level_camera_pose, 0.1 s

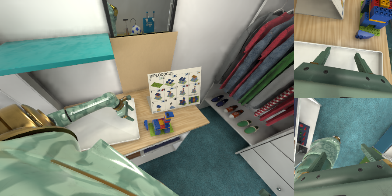R 387 650 -75, 0 100 0, 86 0 -51, 110. L -106 590 390, 53 85 7, 12 1 -99, 76. Base. Head 31 47. Camera 645, 0 73 68, 100 0 0
R597662231500600500586500449110 L474647347553585507512501401076 B500500500 E500500

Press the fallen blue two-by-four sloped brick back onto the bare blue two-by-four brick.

L484647340562578507510501400076 E499500
